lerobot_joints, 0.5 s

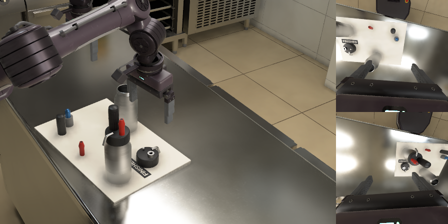R joints 5 123 4 111 -75 35 112, 410 -410 1203, 13 9 -99, -13 99 7, 110. L joints 123 12 -111 88 -78 33 164, 492 24 1158, 0 0 -100, 0 100 0, 110. Torso joints 811. Base. Camera -249 -1201 1890, 56 61 -56, 76 -65 4
{"right_j1.pos": 4.9, "right_j2.pos": 123.4, "right_j3.pos": 4.2, "right_j4.pos": 111.3, "right_j5.pos": -74.6, "right_j6.pos": 35.5, "right_j7.pos": 111.6, "right_grip.pos": 100, "left_j1.pos": 123.4, "left_j2.pos": 11.9, "left_j3.pos": -110.8, "left_j4.pos": 88.1, "left_j5.pos": -78.1, "left_j6.pos": 32.9, "left_j7.pos": 163.6, "left_grip.pos": 100, "t1.pos": 810.9, "forward.pos": 0.0, "left.pos": 0.0, "turn_left.pos": 0.0}

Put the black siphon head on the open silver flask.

{"right_j1.pos": 25.1, "right_j2.pos": 113.8, "right_j3.pos": -19.7, "right_j4.pos": 108.1, "right_j5.pos": -74.7, "right_j6.pos": 31.0, "right_j7.pos": 86.4, "right_grip.pos": 100, "left_j1.pos": 123.4, "left_j2.pos": 11.9, "left_j3.pos": -110.9, "left_j4.pos": 88.0, "left_j5.pos": -78.1, "left_j6.pos": 32.9, "left_j7.pos": 163.5, "left_grip.pos": 100, "t1.pos": 810.3, "forward.pos": -0.1, "left.pos": 0.0, "turn_left.pos": 0.0}
